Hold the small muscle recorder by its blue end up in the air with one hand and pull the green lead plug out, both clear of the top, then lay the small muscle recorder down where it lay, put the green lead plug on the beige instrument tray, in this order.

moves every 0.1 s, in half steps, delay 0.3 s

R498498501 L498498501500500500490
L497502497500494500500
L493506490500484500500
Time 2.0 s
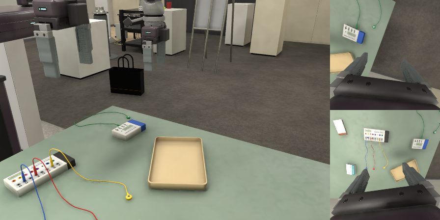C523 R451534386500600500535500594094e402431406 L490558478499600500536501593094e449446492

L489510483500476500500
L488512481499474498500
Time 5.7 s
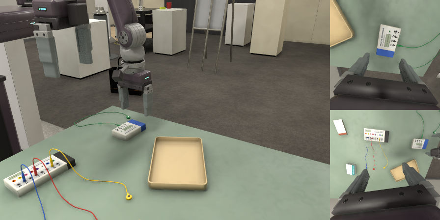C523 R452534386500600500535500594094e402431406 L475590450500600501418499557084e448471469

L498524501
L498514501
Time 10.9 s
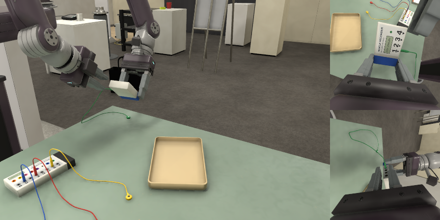C523 R456562441538564566521424562022e408460410 L472573449478575437406500534059e455468494

R508514519
R505510511
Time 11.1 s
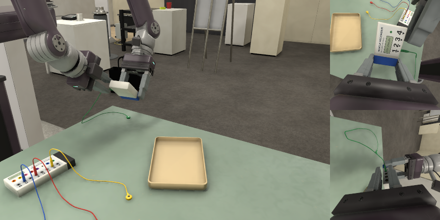C523 R457565445538565566521424562022e409463412 L472573449478575437406500534059e454468494

R504504505
hold
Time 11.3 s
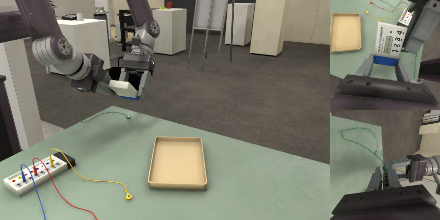C523 R458567447539565566521424562022e410465413 L471573449478575437406500534059e454468494

hold
R496498501502500499479
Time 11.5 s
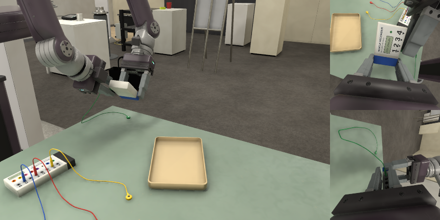C523 R459568447539565566521424562022e411466414 L472573449478575437406500534059e454468494

hold
R498500501500500500500
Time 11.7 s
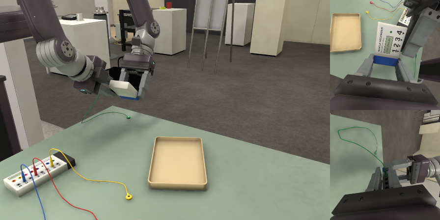C523 R459568447539565566521424562022e411466414 L472573449478575437406500534059e454468494

hold
hold
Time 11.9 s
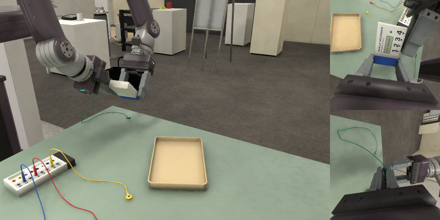C523 R459568447539564566521424561005e411466414 L471573449478575437406500534059e454468494

hold
R492498502
R487498504
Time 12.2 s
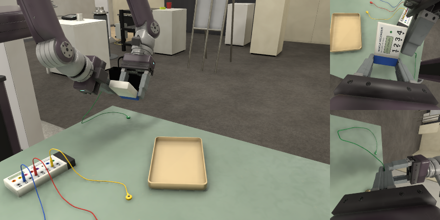C523 R459568447539564566521424561005e411466414 L472573449478575437406500534059e454468494

R477498507
R469500509
R465500510
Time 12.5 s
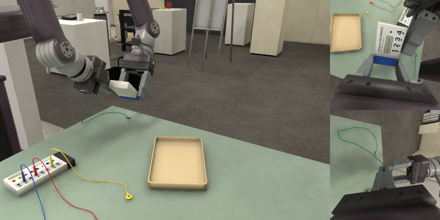C523 R459568448539564566521424561005e410466414 L471573449477575438406500535059e454468494

R470498511
R474498510
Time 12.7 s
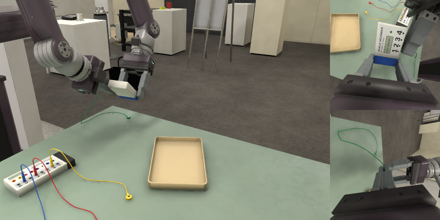C523 R456568448539564566521424561005e409465415 L471573449477575437406500535059e454468494

R479498506
hold
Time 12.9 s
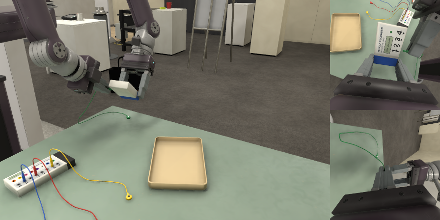C523 R453568449539564566521424561005e408465415 L471573449478575437406500534059e454468494

hold
hold
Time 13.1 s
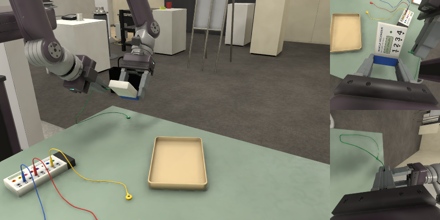C523 R450568450539564566521424561005e407464416 L471573449478575437406500534059e454468494

hold
hold
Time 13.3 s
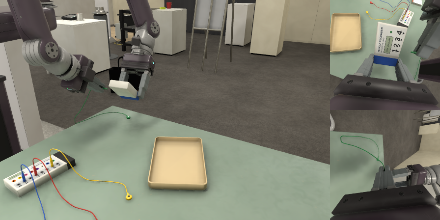C523 R450568451539564566521424561005e407464416 L471573449478575437406500534059e454468494

R493498498 L498504501505504496500
R490498495 L501512502512506492500
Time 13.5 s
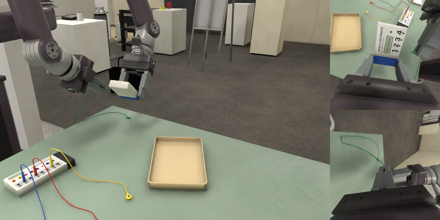C523 R450568451539564566521424561005e407464416 L472573449478575437406500534059e454468494

R491498492 L502518501520506490500
R491500492 L502520501524508489500
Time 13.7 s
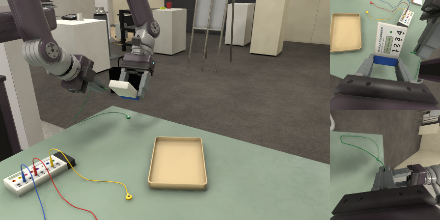C523 R449568450539564566521424561005e407464415 L472573449478576439406501535059e454468493

R492500494 L502524501527510486500
R492498494 L505526503528512483500
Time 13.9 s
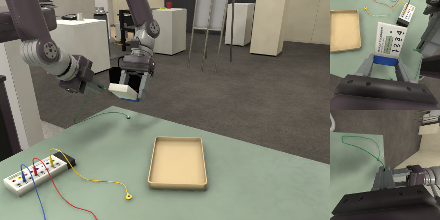C523 R449568450539564566521424561005e406464415 L472576449479581445407501537059e454467491

R492498494 L506528505532512482500
R492498494 L505526503532512482500
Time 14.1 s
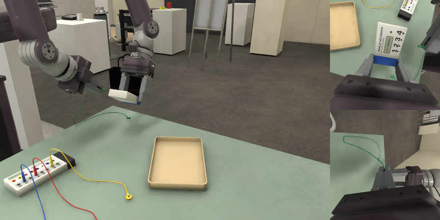C523 R448568449539564566521424561005e406464414 L472579449481587454409502541059e453467488

R492498494 L505528503532512482500
R493498496 L507528502532512482500
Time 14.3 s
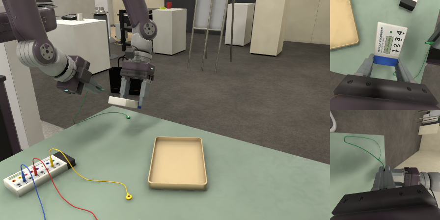C523 R447568448539564566521424561005e406464414 L473582450485593466411502546059e452467483

R493498496 L505530503528510483500
R493498496 L505532503527510484500
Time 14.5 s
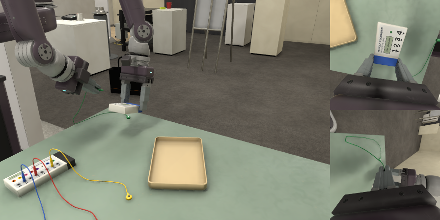C523 R447568447539564566521424561005e406464413 L474585450489597478414502550059e451468478

R494500495 L504534501519508488500
R494500493 L502534501512504492500
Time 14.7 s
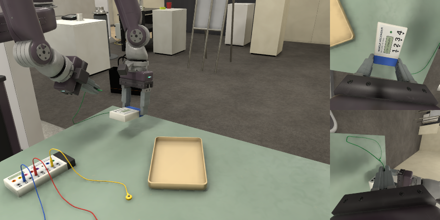C523 R446568447539564566521424561005e405464413 L475589450494599489416501554059e450470474

R492498494 L501530502505502496500
R493498496 L499526502
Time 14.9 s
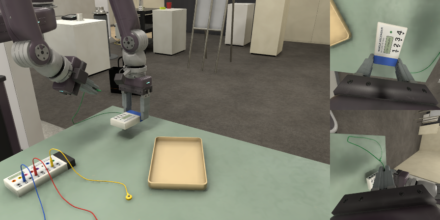C523 R445568446539564566521424561005e405464412 L475593450499600497418500557059e449473470

L496516501
L498508501
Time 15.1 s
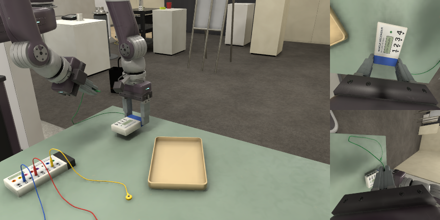C523 R445568445539564566521424561005e405464411 L476597450500600500418500557059e449477469

hold
hold
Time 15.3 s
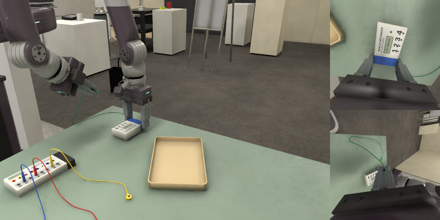C523 R444568445539564566521424561005e405464411 L475599451500600500418500557059e449479469

L498498501500500500526
hold
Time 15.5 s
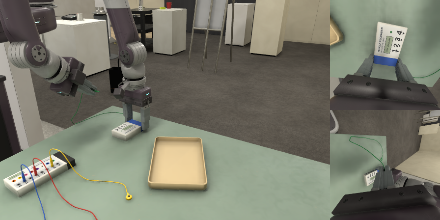C523 R444568445539564566521424561005e405464411 L475599451500600500418500557059e450479469

hold
hold
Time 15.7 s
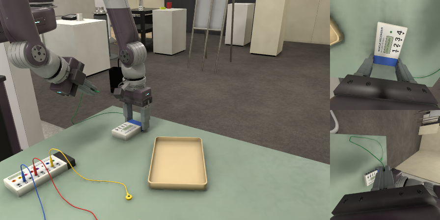C523 R444568445539564566521424561005e405464411 L475599450500600500418500557071e449479469

L499494502
L499476502
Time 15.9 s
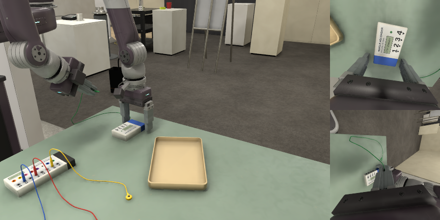C523 R444568445539564566521424561005e405464411 L475599450500600500418500557085e449479469

R502498499498502501500 L499456502
R521502487495506504500 L499442504494498502500
R544504472489512505500 L501436512488494508500
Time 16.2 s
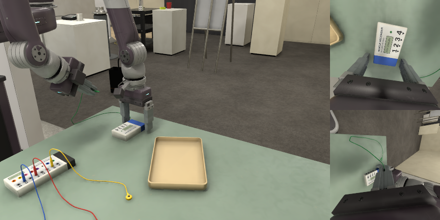C523 R444568445539564566521424561005e405464411 L475598451500600500418500557085e449477469

R562506463483518507500 L504438520481492512500
R572508460479520508500 L505442524473490516500
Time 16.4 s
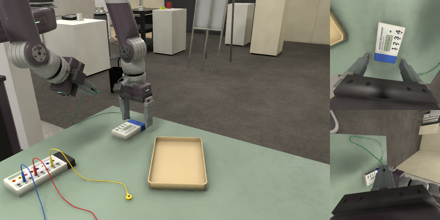C523 R445568445539565565522425562005e405464411 L476593451500600499418501557085e449472470

R578508454478522511500 L507446525472488517500
R587508447476524511500 L507448525471490515500
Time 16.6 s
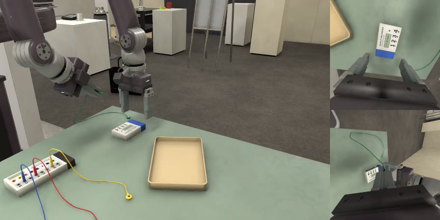C523 R451569441541569560527428564005e407463412 L476586452497600493417501555085e450466475

R590510444476526509500 L506454519475492514500
R591510442476528509500 L505462515479492513500
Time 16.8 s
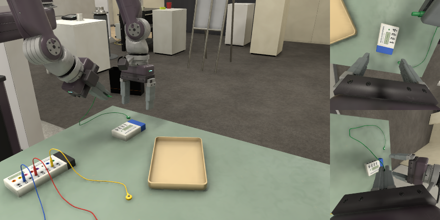C523 R459570436542574552535434567005e410463412 L477580455492598483414502552085e452461481

R589508442476526509500 L501470512484494509500
R586506445476526511500 L501476510488494508500
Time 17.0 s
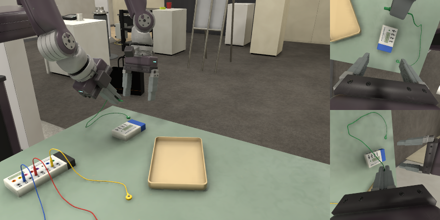C523 R469572430543580542543441568005e414463413 L478575457488595473412503548085e453459487

R575506451478522509500 L500484506
R565506458481518508500
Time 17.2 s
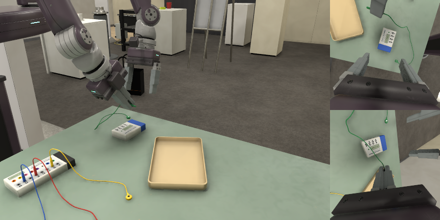C523 R479573424543585531552449568005e419465413 L478571458485593465411503545085e453457491

R558506464483518507500 L498498499498500501500
R558518462483518505500
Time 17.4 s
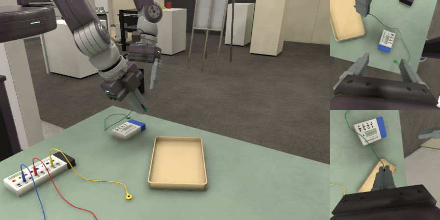C523 R488574418541589520560457567005e426465414 L479569459484591462410503544085e453457492

R561530459483518505500 L496498501
R550546464485516505500
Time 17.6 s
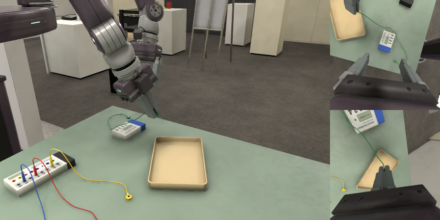C523 R495575414539591512566463566005e430468414 L479569459484591461410502544085e453457493

R529564477488512501500
R511566488
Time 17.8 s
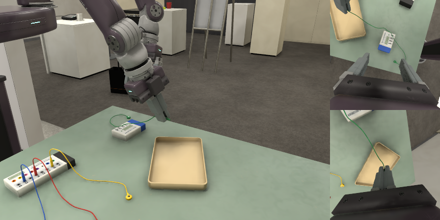C523 R502578410537593504570469564005e432476415 L479569459484590461410503544085e453457493

R501554496
R496540499
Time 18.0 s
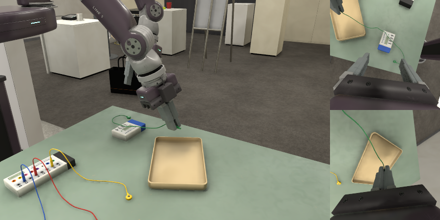C523 R507583407535594498575474561005e433487415 L479569459484590461410503544085e453457493

R496532501
R496520501500500500500
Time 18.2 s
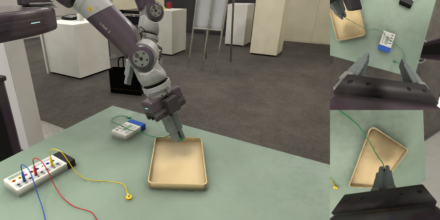C523 R508590406535593496575474561005e432495415 L479569459484590461410503544085e453457493

R496512499
R498504499
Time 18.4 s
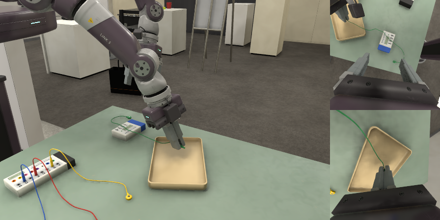C523 R508595406536593496575474561005e431500416 L478569459484590461410503544085e453457493

hold
hold
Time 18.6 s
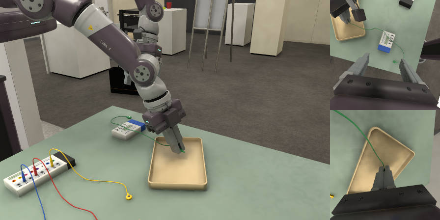C523 R508597406535593496575474561005e431502416 L479569459483590461410503544085e453457493

hold
hold
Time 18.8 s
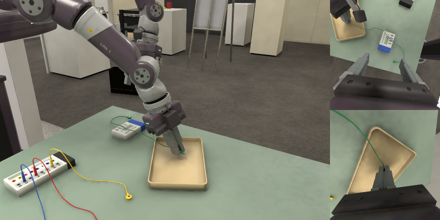C523 R508598406535593496575474561005e431503416 L479569459483590461410502544085e453457493

hold
L498498499
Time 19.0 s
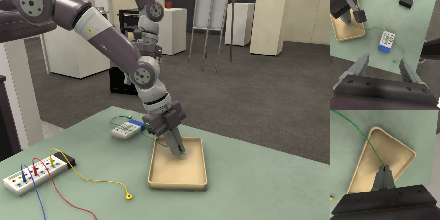C523 R508597406535593496575474561005e431503416 L479569459483590461410502544085e453457493

R496496501
L498498499
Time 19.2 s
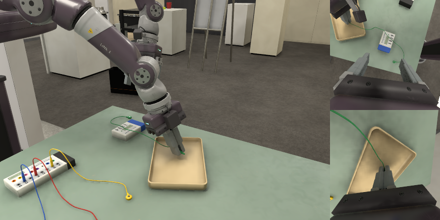C523 R508597406535593496575474561005e431503416 L479569459483590461410502544085e453457493

hold
hold
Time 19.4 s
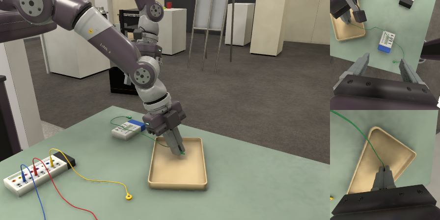C523 R508597406535593496575474561005e431503416 L479569459483590461410502544085e453457493

R496498499500500500515
hold
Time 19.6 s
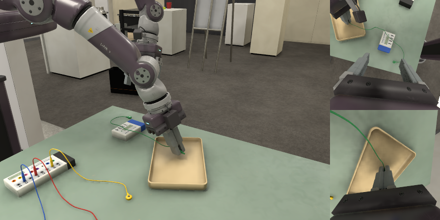C523 R508597406536593496575474561005e431502416 L479569459483590461410502544085e453457493

hold
hold
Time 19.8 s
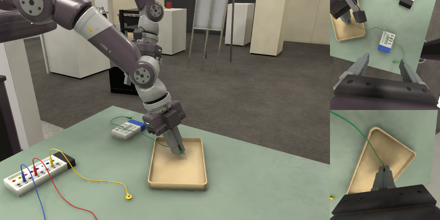C523 R508597406535593496575474561005e431502416 L479569459483590461410502544085e453457493

R496486499
R492470500
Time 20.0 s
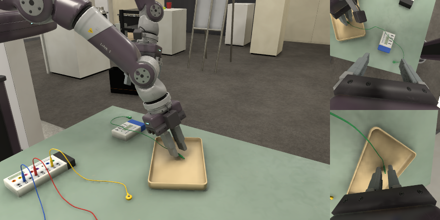C523 R508597406535593496575474561020e431503416 L479569459483590461410502544085e453457493

R488454501
R486444502
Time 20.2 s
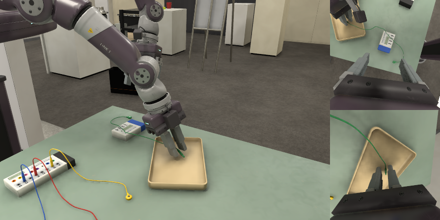C523 R507597406535593496575474561020e431501416 L479569459483590461410502544085e453457493

R486434502
R484426501
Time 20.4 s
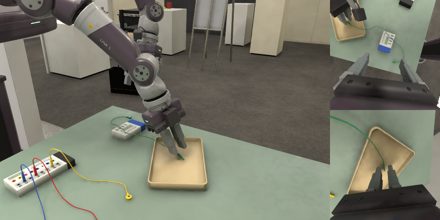C523 R507594406536593496575474561020e432494415 L479569459483590461410502544085e453457493

R484424501
R486428502
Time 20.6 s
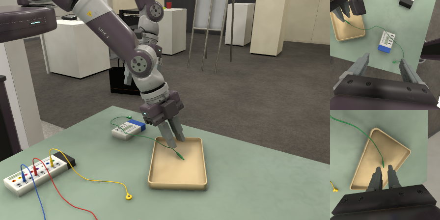C523 R506587406536593495575474561020e433485415 L479569459483590461410502544085e453457493

R488446501
R494474500
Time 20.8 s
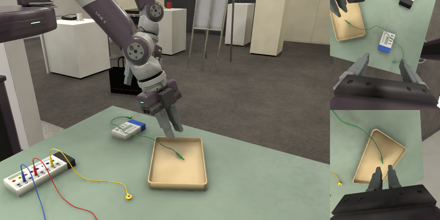C523 R504579406536593495575474561020e432476415 L478569459483590461410502544085e453457493

hold
hold
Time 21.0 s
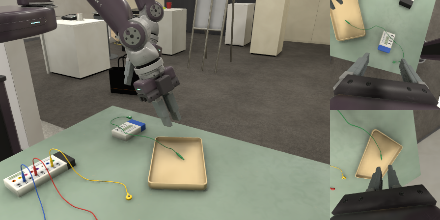C523 R503572406536593495575474561020e431469416 L478569459483590461410502544085e453457493

hold
hold
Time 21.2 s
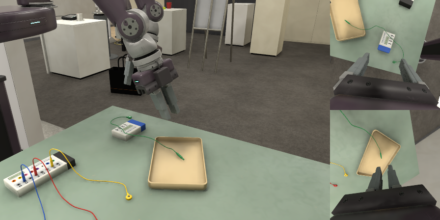C523 R503570406536593496575474561020e431469416 L478569459483590461410502544085e453457493

hold
hold
